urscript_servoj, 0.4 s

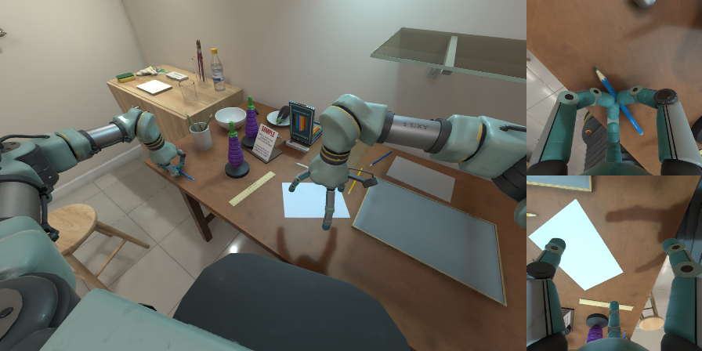R joints 95 18 -93 101 -119 107 92, 458 -26 115, -2 -1 -100, -73 68 1, 142, tips 0 -81 147, 70 41 147, -71 41 147. L joints 76 66 -88 75 -114 80 -32, 527 514 0, 17 -6 -98, 93 -30 18, 2, tips 0 12 132, 6 -5 132, -5 -5 132. Torso joints 260. Base. Head 17 46. Camera 103 26 547, 66 20 -72, 29 -96 0
servoj([1.6523, 0.3065, -1.6217, 1.7614, -2.0745, 1.8672, 1.6063]) # right
rq_move(0) # right
set_thumb([0.000, -0.081, 0.147]) # right
set_index([0.070, 0.041, 0.147]) # right
set_middle([-0.071, 0.041, 0.147]) # right
servoj([1.3238, 1.1583, -1.5301, 1.3147, -1.9876, 1.3954, -0.5616]) # left
rq_move(251) # left
set_thumb([0.000, 0.012, 0.132]) # left
set_index([0.006, -0.005, 0.132]) # left
set_middle([-0.005, -0.005, 0.132]) # left
set_torso([0.260])
set_base([0.000, 0.000, 0.0000])
set_head([0.2993, 0.8004])

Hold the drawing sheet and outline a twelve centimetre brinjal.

servoj([1.6200, 0.3065, -1.6333, 1.7740, -2.0986, 1.8449, 1.6302]) # right
rq_move(31) # right
set_thumb([0.000, -0.070, 0.147]) # right
set_index([0.059, 0.035, 0.146]) # right
set_middle([-0.061, 0.035, 0.147]) # right
servoj([1.3569, 1.1691, -1.5319, 1.3461, -2.0040, 1.4345, -0.5541]) # left
rq_move(252) # left
set_thumb([0.000, -0.003, 0.121]) # left
set_index([-0.010, 0.007, 0.115]) # left
set_middle([0.011, 0.007, 0.115]) # left
set_base([0.000, 0.000, -0.0006])
